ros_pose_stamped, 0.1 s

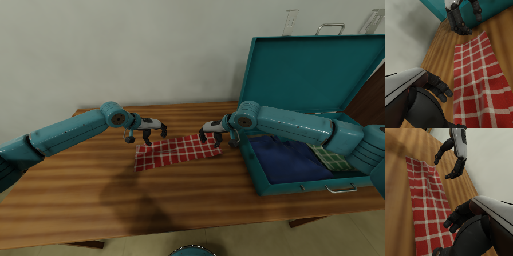R 534 -75 90, 0 0 -100, 57 82 0, 40, tips 15 20 124, 21 74 125, 4 75 125. L 562 162 79, 1 0 -100, -66 75 0, 55, tips 15 -12 124, 21 -82 125, 4 -82 125. Base. Head 0 46. Camera 168 0 555, 70 0 -72, 0 -100 0
right_pose: {position: {x: 0.5343, y: -0.0752, z: 0.0903}, orientation: {x: 0.297, y: 0.955, z: -0.002, w: 0.001}}
right_gripper: {position: 0.0397}
right_thumb: {thumb_x: 0.0150, thumb_y: 0.0198, thumb_z: 0.1242}
right_index: {index_x: 0.0211, index_y: 0.0743, index_z: 0.1254}
right_middle: {middle_x: 0.0042, middle_y: 0.0747, middle_z: 0.1250}
left_pose: {position: {x: 0.5620, y: 0.1623, z: 0.0794}, orientation: {x: -0.351, y: 0.936, z: 0.000, w: 0.003}}
left_gripper: {position: 0.0548}
left_thumb: {thumb_x: 0.0151, thumb_y: -0.0120, thumb_z: 0.1242}
left_index: {index_x: 0.0211, index_y: -0.0818, index_z: 0.1249}
left_middle: {middle_x: 0.0042, middle_y: -0.0817, middle_z: 0.1247}
base: {forward: 0.0000, left: 0.0000, turn_left: 0.000}
head: {pan: 0.000, tilt: 0.797}

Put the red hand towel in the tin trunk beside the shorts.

right_pose: {position: {x: 0.5323, y: -0.0512, z: 0.0893}, orientation: {x: 0.230, y: 0.973, z: -0.002, w: 0.001}}
right_gripper: {position: 0.0551}
right_thumb: {thumb_x: 0.0151, thumb_y: 0.0124, thumb_z: 0.1241}
right_index: {index_x: 0.0211, index_y: 0.0811, index_z: 0.1253}
right_middle: {middle_x: 0.0043, middle_y: 0.0818, middle_z: 0.1249}
left_pose: {position: {x: 0.5740, y: 0.1502, z: 0.0784}, orientation: {x: -0.306, y: 0.952, z: 0.000, w: 0.003}}
left_gripper: {position: 0.0547}
left_thumb: {thumb_x: 0.0146, thumb_y: -0.0124, thumb_z: 0.1242}
left_index: {index_x: 0.0211, index_y: -0.0815, index_z: 0.1249}
left_middle: {middle_x: 0.0042, middle_y: -0.0813, middle_z: 0.1247}
base: {forward: -0.0002, left: 0.0000, turn_left: 0.000}
head: {pan: 0.000, tilt: 0.796}
